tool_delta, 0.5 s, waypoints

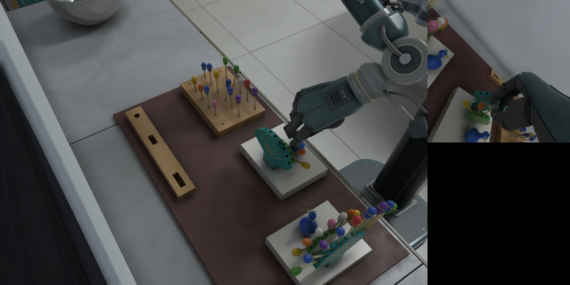R 162 575 463, -26 94 22, -90 -16 -40, 1, tips 15 38 124, 25 57 125, 5 52 125, -10 43 56, -22 41 51. Base. Camera 1585, 0 79 62, 100 0 0

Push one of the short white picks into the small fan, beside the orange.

R499499506500500500499t501513495i497490496m500496498r500499500l500500500 B500500500
